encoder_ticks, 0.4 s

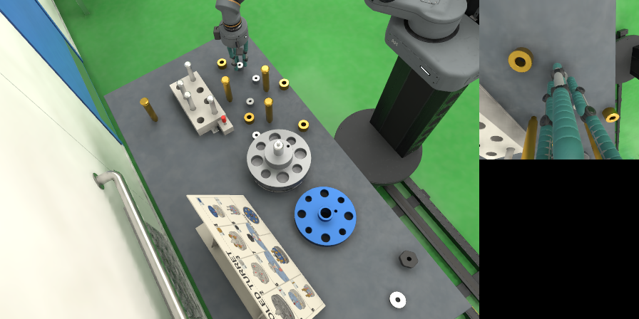R joints 57 -21 68 68 -13 51 16, 521 -405 32, 0 0 -100, -91 -42 0, 29. Torso joints 819. Base. Camera 877 463 1122, -12 -42 -90, -86 49 -11
2702,1804,2822,2827,1897,2627,2225,29,819,0,0,2048

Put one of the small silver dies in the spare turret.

2692,1782,2737,2890,1889,2650,2253,20,819,0,0,2048
